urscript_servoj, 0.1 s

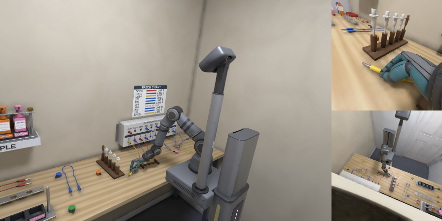R joints -22 48 -2 118 -54 -41 66, 413 259 11, -24 52 -82, 91 42 0, 0, tips 14 32 104, 14 46 104, 6 38 53. Torso joints 578. Base. Camera -511 926 777, 69 -68 -26, -68 -73 11
servoj([-0.3778, 0.8294, -0.0424, 2.0641, -0.9373, -0.7101, 1.1550])
rq_move(255)
set_thumb([0.014, 0.032, 0.104])
set_index([0.014, 0.046, 0.104])
set_middle([0.006, 0.038, 0.053])
set_torso([0.578])
set_base([0.000, 0.000, 0.0000])

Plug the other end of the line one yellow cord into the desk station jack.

servoj([-0.3781, 0.8305, -0.0424, 2.0634, -0.9367, -0.7101, 1.1544])
rq_move(252)
set_thumb([0.013, 0.026, 0.104])
set_index([0.014, 0.051, 0.104])
set_middle([0.006, 0.036, 0.057])
